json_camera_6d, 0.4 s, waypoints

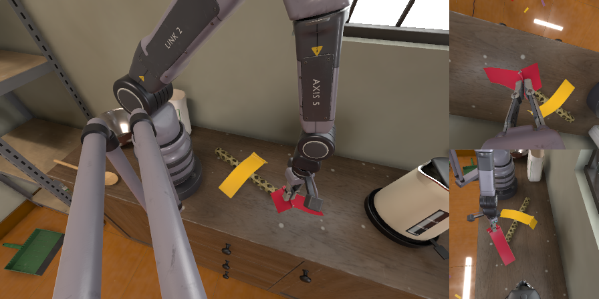R 166 116 480, 1 68 73, -98 15 -13, 2. Camera 566, 0 -68 -73
{"arm": {"position": [0.166, 0.116, 0.480], "rotation": [0.201, 0.717, -0.667, -0.980, 0.153, -0.130], "gripper": 0.002}}

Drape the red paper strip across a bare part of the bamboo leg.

{"arm": {"position": [0.140, 0.086, 0.508], "rotation": [0.482, 0.642, -0.596, -0.876, 0.356, -0.326], "gripper": 0.004}}
